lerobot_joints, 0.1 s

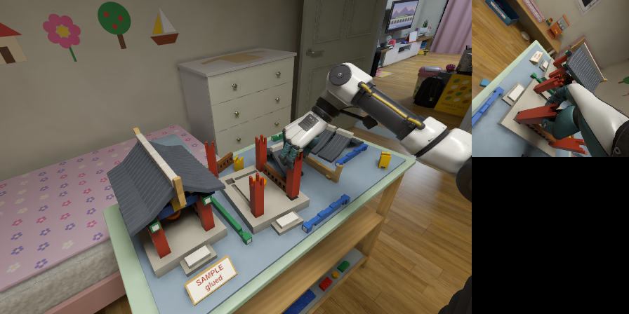R joints 23 7 91 42 -92 -76, 524 -179 172, 25 -3 -97, 18 98 2, 22, tips 15 29 124, 24 66 125, 6 66 125, -10 42 56, -22 41 51. Torso joints 436. Base. Camera 210 268 545, 66 -51 -55, -64 -76 -7
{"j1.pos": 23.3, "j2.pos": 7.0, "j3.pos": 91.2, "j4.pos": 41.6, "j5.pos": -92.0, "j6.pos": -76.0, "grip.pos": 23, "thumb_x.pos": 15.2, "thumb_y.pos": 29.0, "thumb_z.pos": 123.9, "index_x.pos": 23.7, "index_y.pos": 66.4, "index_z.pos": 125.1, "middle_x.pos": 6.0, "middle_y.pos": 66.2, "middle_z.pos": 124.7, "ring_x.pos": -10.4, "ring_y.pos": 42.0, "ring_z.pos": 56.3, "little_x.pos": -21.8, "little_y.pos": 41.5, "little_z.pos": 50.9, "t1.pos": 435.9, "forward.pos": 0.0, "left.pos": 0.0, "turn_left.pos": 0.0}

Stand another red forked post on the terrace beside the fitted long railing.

{"j1.pos": 23.1, "j2.pos": 6.9, "j3.pos": 90.8, "j4.pos": 41.4, "j5.pos": -91.5, "j6.pos": -76.4, "grip.pos": 8, "thumb_x.pos": 17.2, "thumb_y.pos": 48.7, "thumb_z.pos": 117.1, "index_x.pos": 22.5, "index_y.pos": 56.7, "index_z.pos": 122.3, "middle_x.pos": 5.5, "middle_y.pos": 55.8, "middle_z.pos": 120.9, "ring_x.pos": -10.1, "ring_y.pos": 41.8, "ring_z.pos": 56.9, "little_x.pos": -21.3, "little_y.pos": 41.5, "little_z.pos": 50.8, "t1.pos": 435.9, "forward.pos": 0.1, "left.pos": -0.1, "turn_left.pos": 0.0}
